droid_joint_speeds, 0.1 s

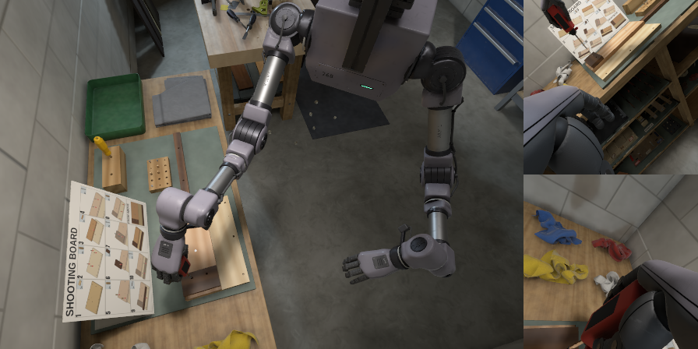R joints 52 -1 57 4 -72 -7, 734 -247 260, -1 0 -100, 99 14 -1, 36, tips 15 23 124, 23 74 125, 5 74 126, -13 71 121, -32 68 110. L joints 15 27 85 -121 84 117, 488 250 161, 0 0 -100, -47 88 0, 88, tips 15 5 124, 25 -98 126, 5 -98 125, -15 -99 122, -38 -94 107. Torso joints 779. Base. Camera 817 17 1109, -46 -18 -87, -40 92 2

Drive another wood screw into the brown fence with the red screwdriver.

[-0.05, -0.01, 0.00, -0.01, 0.04, 0.00, 0.78, 0.000, 0.000, 0.000, 0.000, 0.000, 0.000, 0.000, 0.000, 0.000, 0.000, 0.000, 0.000, 0.000, 0.000, 0.000, 0.00, 0.00, 0.00, 0.00, 0.00, 0.00, 0.08, 0.000, 0.000, 0.000, 0.000, 0.000, 0.000, 0.000, 0.000, 0.000, 0.000, 0.000, 0.000, 0.000, 0.000, 0.000, 0.000, 0.000, 0.000, 0.00]
